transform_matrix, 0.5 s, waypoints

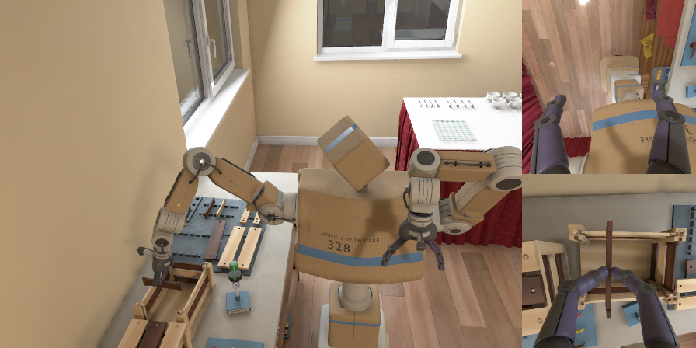R 160 -669 206, -12 -25 -96, -99 11 9, 0, tips 0 -8 145, 0 8 146. L 251 132 439, 0 0 -100, 0 -100 0, 126, tips 0 75 146, 0 -74 147. Base. Camera 1200 -69 1271, -85 -18 -50, -17 98 -6
right matrix: -0.086 -0.989 -0.119 0.160 -0.962 0.114 -0.249 -0.669 0.260 0.093 -0.961 0.206; gripper: 0.000; thumb: 0.000 -0.008 0.145; index: 0.000 0.008 0.146
left matrix: 1.000 0.001 -0.002 0.251 0.001 -1.000 0.000 0.132 -0.002 0.000 -1.000 0.439; gripper: 0.126; thumb: 0.000 0.075 0.146; index: 0.000 -0.074 0.147
base: 0.000 0.000 0.000

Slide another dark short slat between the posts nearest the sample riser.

right matrix: -0.086 -0.989 -0.119 0.160 -0.962 0.114 -0.249 -0.669 0.259 0.093 -0.961 0.206; thumb: 0.000 0.018 0.130; index: 0.000 -0.031 0.117
left matrix: 1.000 0.001 -0.002 0.251 0.001 -1.000 0.001 0.132 -0.002 -0.001 -1.000 0.439
base: 0.057 0.001 -0.001
